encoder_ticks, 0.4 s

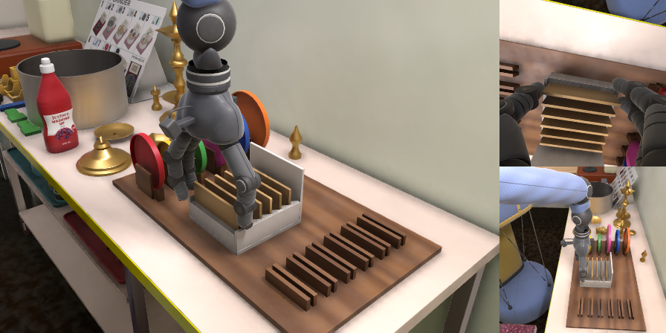R joints 110 23 -117 118 -65 8 56, 637 -35 83, -1 0 -100, -60 80 0, 106, tips 0 -69 177, 15 53 178, -15 66 177. Torso joints 557. Camera 580 -655 471, 16 87 -47, 98 -18 0
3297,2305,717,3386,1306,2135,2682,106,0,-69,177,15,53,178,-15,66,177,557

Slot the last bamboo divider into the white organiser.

3295,2305,716,3385,1307,2134,2681,121,0,-77,177,15,67,178,-15,75,178,558
